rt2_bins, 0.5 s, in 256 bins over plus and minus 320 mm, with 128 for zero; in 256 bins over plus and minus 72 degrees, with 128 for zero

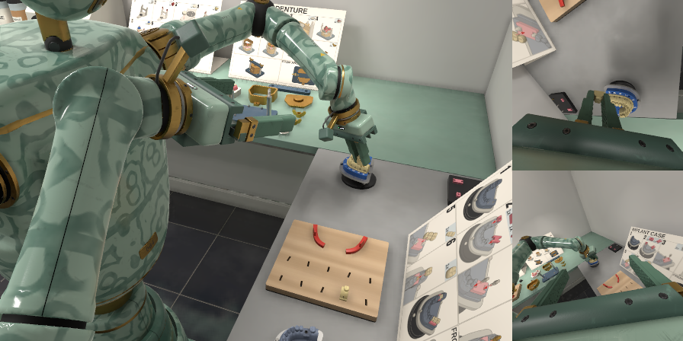R 370 -2 1287, 43 85 -29, 88 -47 -7, 110. L 492 400 980, 38 12 -92, -79 56 -26, 15. Base. Camera 548 -469 1533, -29 76 -58, 94 35 0

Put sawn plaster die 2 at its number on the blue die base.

0 128 128 128 128 128 128 0 132 158 127 121 160 73 255 128 128 128
